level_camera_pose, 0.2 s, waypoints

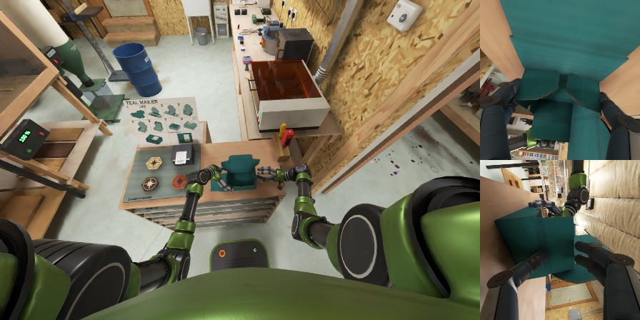R 106 804 405, -99 -12 6, 12 -99 1, 41, tips 0 -28 144, 12 31 146, -12 30 146. L -60 848 393, 65 76 3, -13 7 99, 111, tips 0 64 146, 12 -63 147, -12 -64 147. Base. Camera 1761, 0 85 53, 100 0 0
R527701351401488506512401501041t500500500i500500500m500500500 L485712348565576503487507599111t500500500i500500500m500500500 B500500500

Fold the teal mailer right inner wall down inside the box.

R525703351401513506487401499033t500502500i500494500m500495500 L485714348565576502488507599096t500479504i500521503m500521503
